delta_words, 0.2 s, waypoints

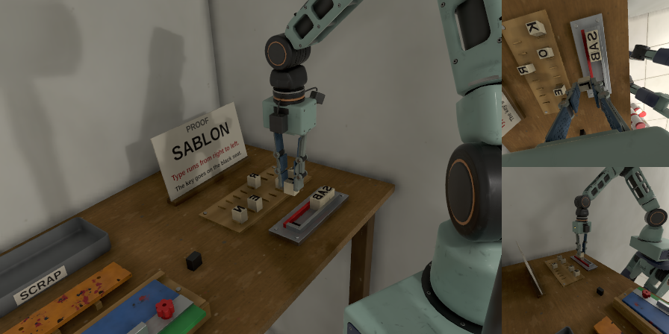R 55 455 812, -1 100 0, 80 1 -60, 27. Base. Camera 1400, -3 46 89, 100 7 0

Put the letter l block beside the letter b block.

R right 42 down 35 near 7 cw 2 close 27 B500500500
